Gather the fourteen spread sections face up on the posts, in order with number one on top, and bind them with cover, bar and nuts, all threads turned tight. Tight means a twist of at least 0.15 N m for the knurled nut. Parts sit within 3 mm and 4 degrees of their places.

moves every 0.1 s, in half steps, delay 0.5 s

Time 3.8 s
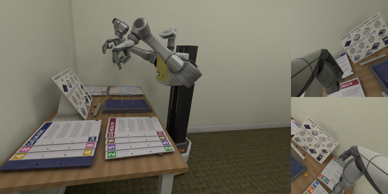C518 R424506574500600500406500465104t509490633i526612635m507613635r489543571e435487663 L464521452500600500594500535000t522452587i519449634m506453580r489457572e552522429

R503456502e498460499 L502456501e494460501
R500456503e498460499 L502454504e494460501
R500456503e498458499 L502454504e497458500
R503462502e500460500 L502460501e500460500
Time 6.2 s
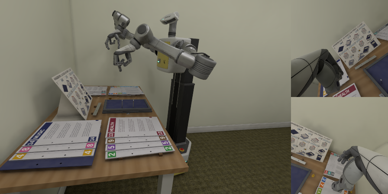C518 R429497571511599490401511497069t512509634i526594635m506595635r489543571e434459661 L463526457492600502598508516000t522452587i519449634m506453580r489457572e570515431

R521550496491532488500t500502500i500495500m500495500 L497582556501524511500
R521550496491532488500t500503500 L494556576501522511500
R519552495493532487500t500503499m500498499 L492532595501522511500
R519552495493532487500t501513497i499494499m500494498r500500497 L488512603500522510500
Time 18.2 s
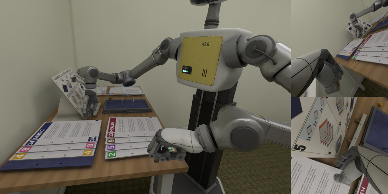C518 R417589437498571430504570571023t515531634i525570635m507570635r489543572e467551522 L511574337464593510589537474000t522452587i519449634m506453580r489457572e638545318

R507506475
R508500471m500501500
R509498472t500502500i500499500m500499500
R506490479496502502500t501506500i500496500m500496500
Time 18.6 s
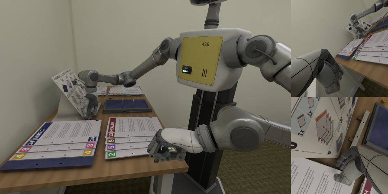C518 R417595437498571430504570571023t515531634i525570635m507570635r489543572e468553522 L511574337464593510589537474000t522452587i519449634m506453580r489457572e638545318

R503482490490502503500i500496500e508510496
R505474496488500503500t501505500i500501500m500496500
R506470499486498505500t501505500i500502500m500496501
R503470500486498505500t501504500m500501500
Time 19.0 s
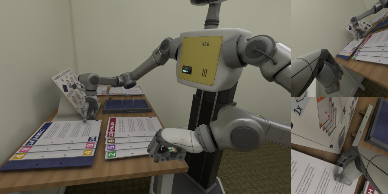C518 R419598432498571430504570571022t515531634i525570635m507569635r489543572e468555518 L511574337464593510589537474000t522452587i519449634m506453580r489457572e638545318

R503472500485500503500t501504500m500500499
R503472500484500505500t501504500
R504472501485498506500t501504500
R504472501486498505500i500499500
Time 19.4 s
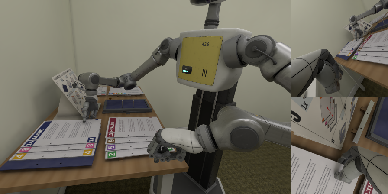C518 R420594428496567426503574567014t516537634i526568635m507565635r489543572e469556517 L511574337464593510589537474000t522452587i519449634m506453580r489457572e638545318

R504472498486498505500t501509497i499494499m500494498r500500499
R504474498485498506500t502522490i498488496m499487495r500500497
R505474496485498506500t504533481i497482493m499482491r500500497
R504474495486498505500t504533479i498483492m499481489r500500497e512512501
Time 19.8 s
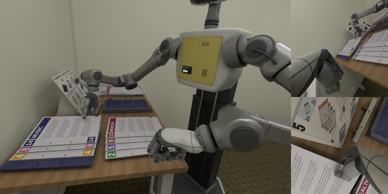C518 R420588428495558419500581559010t517542634i526570636m507567636r489543572e471557521 L511574337464593510589537474000t522452587i519449634m506453580r489457572e638545318

R505476494485498503500t504533480i498482493m499480490r500500497
R505476494485498503500t503532480r500500497
R505474494486496505500t504532481r500500497
R505470496486496505500t504533479i497483493r500501497
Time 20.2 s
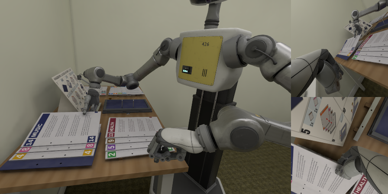C518 R421582427494550413496587550000t518549633i525565635m507565635r489543570e474557524 L511574337464593510589537474000t522452587i519449634m506453580r489457572e638545318

R508466499485496503500t504534479r500501497
R512452507488492503500t504534479r500501497
R521440519489488501500t505535479
R536440538487480500500t505535479r500501498e515492532
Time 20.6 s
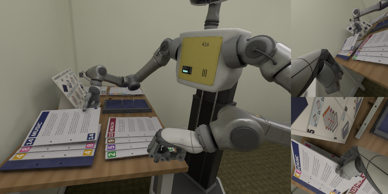C518 R421577425494540409493591540000t519550632i526564634m511563634r489543566e476560525 L511574337464593510589537474000t522452587i519449634m506453580r489457572e638545318

R549446558483472499500t505535479e533498546
R557460573480470500500t505535478i497484493r500502499e547502557
R558474581481472498500t505535478e559504558
R559484587480474497500t505535478e567506557
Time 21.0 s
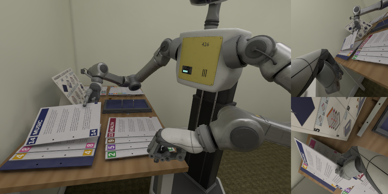C518 R423569425496531405489594532000t518549633i526564634m510562634r489545562e477559527 L511574337464593510589537474000t522452587i519449634m506453580r489457572e638545318

R557492590481476495500t505535478m495482490e572506554
R553500592482482496500t506535479e576508549
R551502593485486496500t506535479e580506544
R549506597485490496500t506535478m500484492
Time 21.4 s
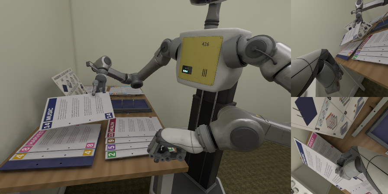C518 R433557436514521403485597519000t518549633i526564634m510562634r489546560e484558538 L511574337464593510589537474000t522452587i519449634m506453580r489457572e638545318

R546508597485492496500t506535478
R542512599485496496500t506535478
R539514599487500497500t506535479i497484494m497483491
R538514601488502496500t506535478m496482490
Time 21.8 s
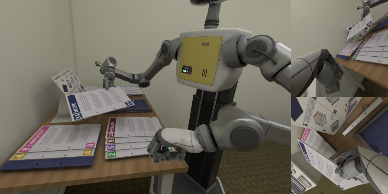C518 R444555453528510405485599506000t518549633i525564634m507562634r489547560e499558550 L511574337464593510589537474000t522452587i519449634m506453580r489457572e638545318

R537516602488504496500t506535479m498483491
R535518601490508497500t506535478i498482493m503486493
R534520603490510497500t505535478m504488494e572472528
R531520603488512499500t505535479m499484492e567468527
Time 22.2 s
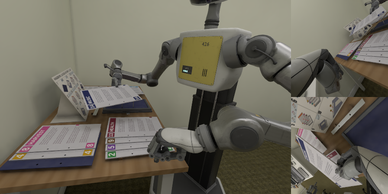C518 R454556474534501406488599496000t518549633i526564634m509562634r489547560e517558559 L511574337464593510589537474000t522452587i519449634m506453580r489457572e638545318

R530522605488514499500t505535478i497483493m498483491
R528522603491516498500t505535478
R527524602491518498500t505535478e547478511
R525526601490518500500t505535478i497484494m495482490e542470515
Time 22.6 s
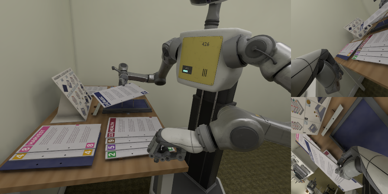C518 R463560499530492405490599488000t518549633i525565634m507562634r489547560e534555564 L511574337464593510589537474000t522452587i519449634m506453580r489457572e638545318

R525528601490520500500t506535478e534480509
R525534598492522501500t506535478
R523538591492520501500t506535478m497483491
R516540571493516499500t506535478
